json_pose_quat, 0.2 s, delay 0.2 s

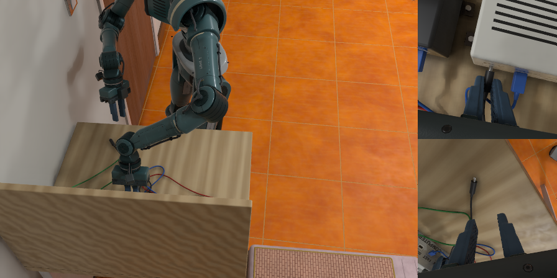R 358 176 928, 11 34 -93, -77 -56 -30, 29. L 411 507 870, 18 38 -91, 89 -46 -1, 11. Base. Camera 459 1365 2162, -22 -60 -77, -93 38 -2
{"right": {"position": [0.358, 0.176, 0.928], "rotation": [0.182, -0.884, 0.430, 0.026], "gripper": 0.029}, "left": {"position": [0.411, 0.507, 0.870], "rotation": [0.115, -0.835, -0.507, -0.181], "gripper": 0.011}, "base": [0.000, 0.000, 0.000]}

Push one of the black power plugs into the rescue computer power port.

{"right": {"position": [0.358, 0.177, 0.928]}, "left": {"position": [0.414, 0.513, 0.870], "rotation": [0.117, -0.834, -0.506, -0.185], "gripper": 0.000}}
